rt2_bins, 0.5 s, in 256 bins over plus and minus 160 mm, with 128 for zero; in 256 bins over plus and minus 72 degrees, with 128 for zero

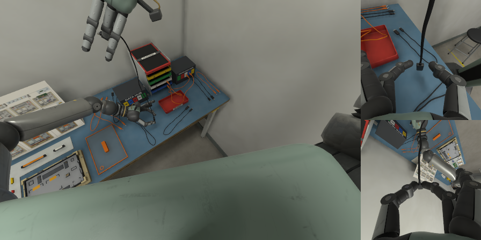R 520 108 566, 13 58 -80, -97 22 0, 5, tips 0 -14 143, 23 77 145, 0 9 144, -23 86 142. L 513 75 101, -11 -83 -54, -99 13 0, 32, tips 0 26 145, 23 -103 129, 0 -24 146, -23 -102 129. Base. Camera 120 -11 757, 47 -9 -88, -19 -98 0

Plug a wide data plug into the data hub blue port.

0 128 128 128 128 128 128 255 128 128 128 128 128 128 128 128 128 128 128 128 130 129 127 128 128 128 212 128 123 128 128 128 127 128 134 128 128 127 128 128 128 128
